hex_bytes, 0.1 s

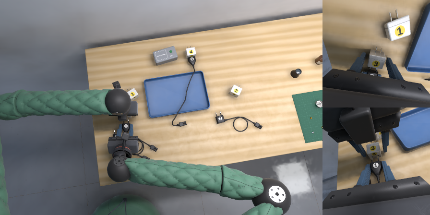R -144 1014 135, -1 64 77, 100 0 2, 33. L -144 1016 194, 0 100 0, 100 0 2, 58. Camera 1042, 0 98 21, 100 0 0

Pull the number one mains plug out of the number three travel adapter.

88280579D800800800D0F80880675F7FE7FD7F1782
